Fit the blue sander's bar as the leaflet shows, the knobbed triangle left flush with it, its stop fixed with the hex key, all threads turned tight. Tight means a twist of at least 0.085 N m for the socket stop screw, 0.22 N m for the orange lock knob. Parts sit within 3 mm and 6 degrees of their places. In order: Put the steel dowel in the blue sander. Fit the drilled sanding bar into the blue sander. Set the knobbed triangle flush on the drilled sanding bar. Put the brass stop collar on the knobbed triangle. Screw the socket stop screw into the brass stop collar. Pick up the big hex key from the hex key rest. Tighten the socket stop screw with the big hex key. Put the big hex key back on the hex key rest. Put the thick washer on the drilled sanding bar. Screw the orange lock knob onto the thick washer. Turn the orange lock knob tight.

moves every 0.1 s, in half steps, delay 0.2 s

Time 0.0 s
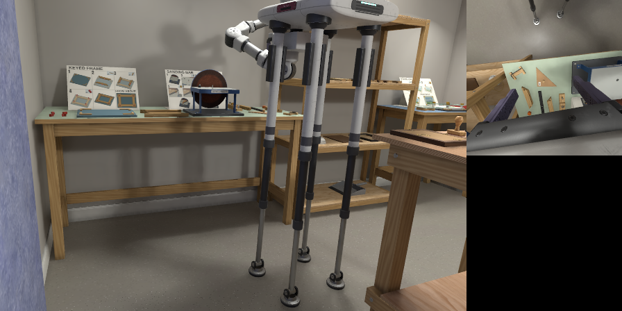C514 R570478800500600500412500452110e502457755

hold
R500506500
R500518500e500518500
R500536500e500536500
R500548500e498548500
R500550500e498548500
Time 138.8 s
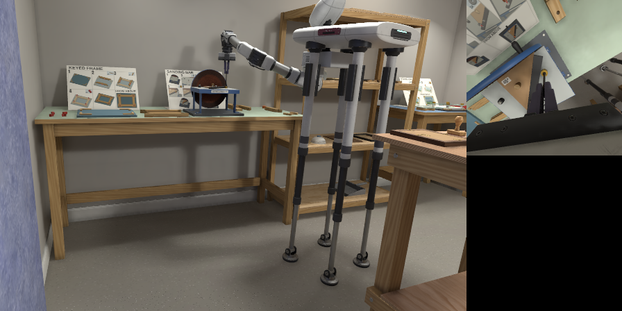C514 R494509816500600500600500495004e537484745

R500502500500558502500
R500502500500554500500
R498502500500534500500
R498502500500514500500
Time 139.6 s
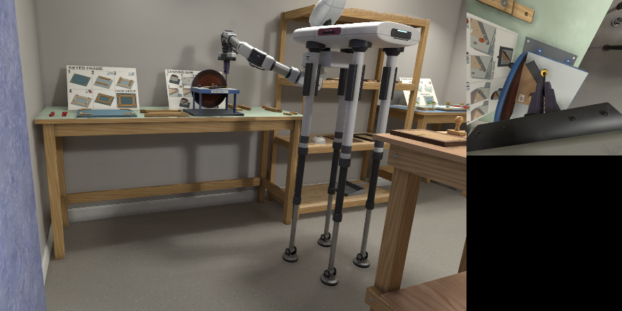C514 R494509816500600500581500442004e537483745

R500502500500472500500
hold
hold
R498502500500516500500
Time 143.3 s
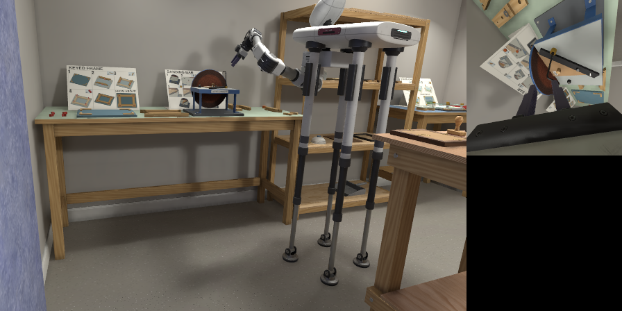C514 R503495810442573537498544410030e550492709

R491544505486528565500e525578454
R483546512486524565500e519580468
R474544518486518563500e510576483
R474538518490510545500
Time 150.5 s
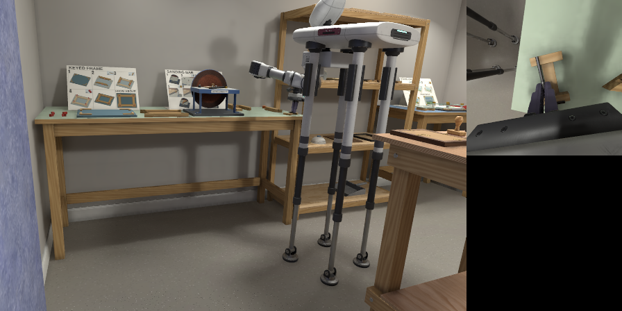C514 R612570835487598484427501569005e543498802

hold
R500502500500500500515
hold
hold
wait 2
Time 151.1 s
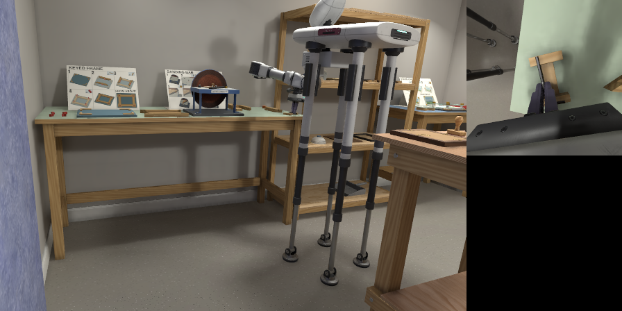C514 R612571835486598484427501569005e543499802

hold
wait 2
R498484498
R494468495500498500516
R489448493502492500500
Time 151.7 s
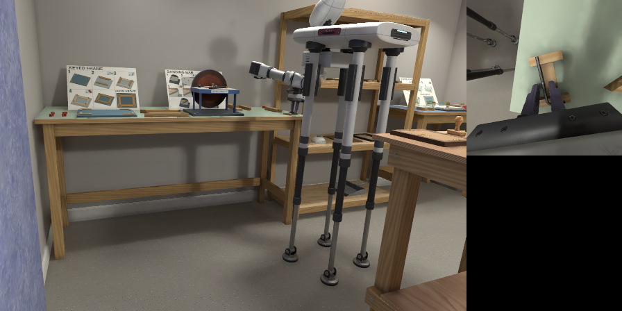C514 R612571835486598484427501569020e543499802

R480432496504482502500
R459418504506466503500
R436410514508452505500e487444426
R417416524510442505500
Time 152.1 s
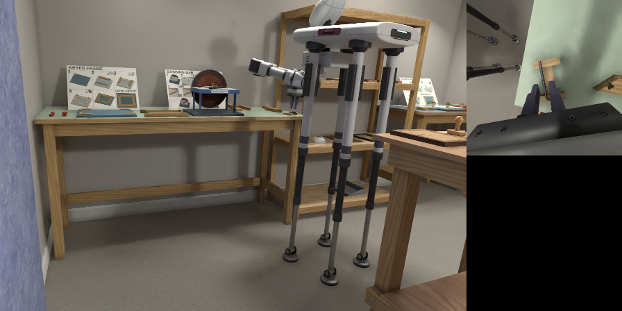C514 R610561835487598485423499564021e541494797

R409426531512436505500
R406440535512432505500
R406452537510430505500
R408462539510430505500
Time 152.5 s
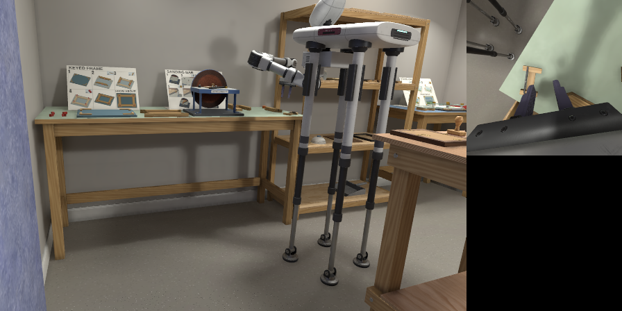C514 R594543839489599488404493528036e539484781

R410468539510430505500
R410474539510432505500e495506487
R410478539510432505500e492514495
R412484542510430503500
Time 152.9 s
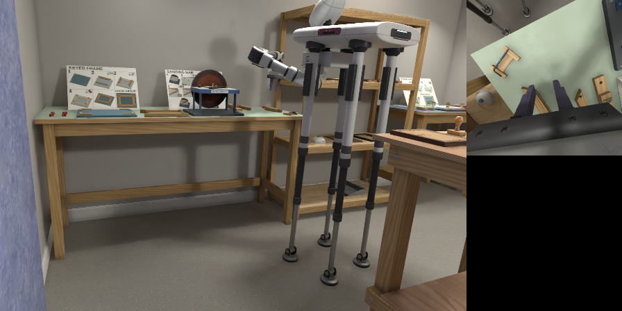C514 R574534847492599490403490476036e539479772

R412488542510430503500
R414492542508430503500
R411496544508430501500
R407502545508430501500
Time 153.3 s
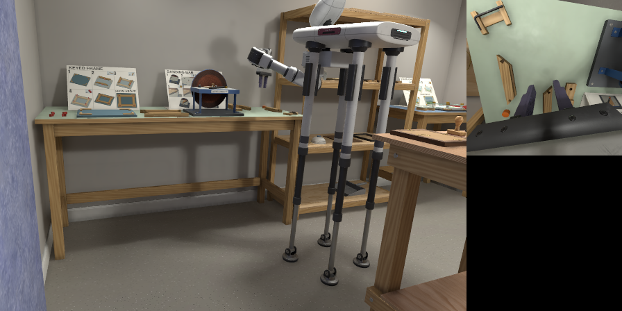C514 R555530855494600493428491431036e538481772

R405508547508432501500
R401516551506432501500
R398528552506432501500
R403548549506434501500
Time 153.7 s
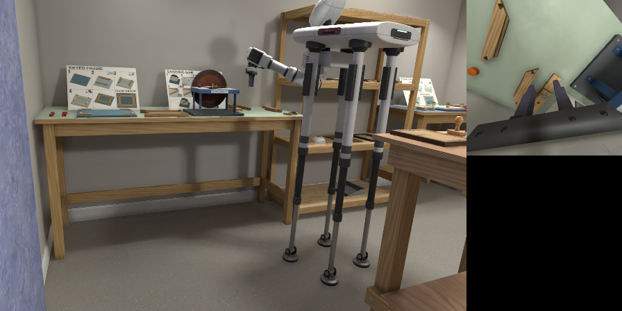C514 R535530864497600496472495404036e539481777

R411566546506440499500
R436580534504450498500
R462582522502464500500
R483566512502480500500
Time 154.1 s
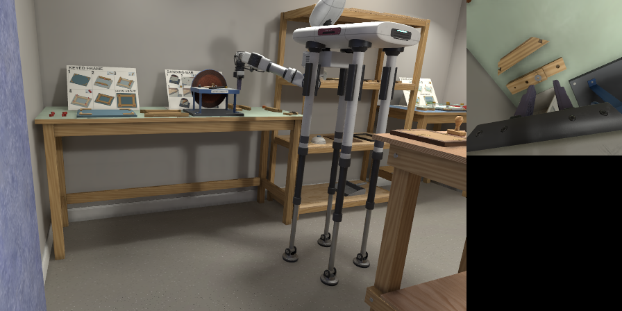C514 R514539874500600499520499402036e539489789

R493546505502492502500
R500524502
R502508500
hold
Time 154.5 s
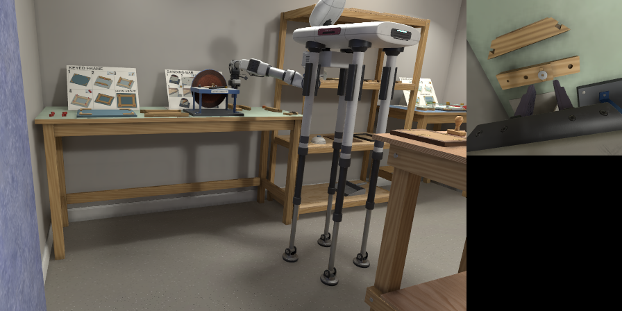C514 R509553876500600500538500408036e539496792

hold
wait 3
R502510502
R506522505
R510534505500502500500
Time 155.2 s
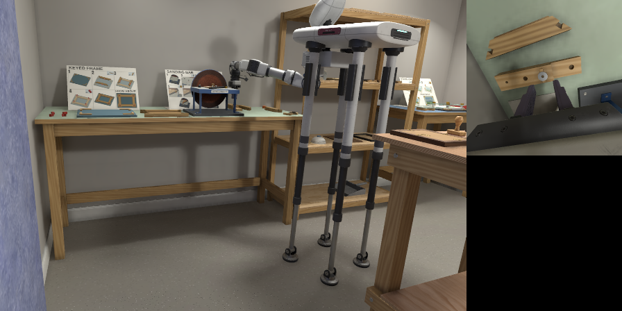C514 R509554876500600500538500407036e538496792

R510540505500504500500
R506536503
R502528502
hold
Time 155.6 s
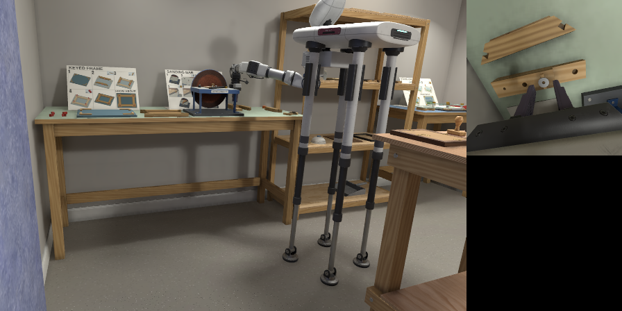C514 R510560877500600500537500407036e538499792

R500506500
R500500500
hold
R500500500500500500464
hold
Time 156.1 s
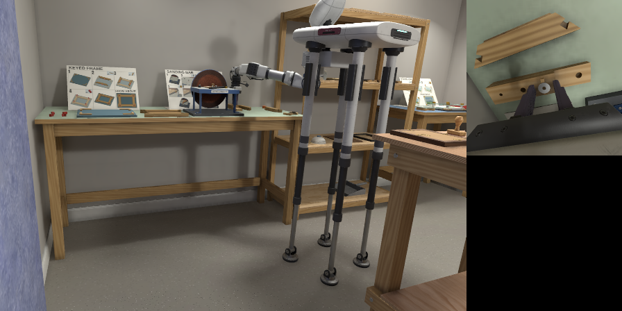C514 R511564878500600500536500407036e538501792

hold
hold
hold
hold
hold
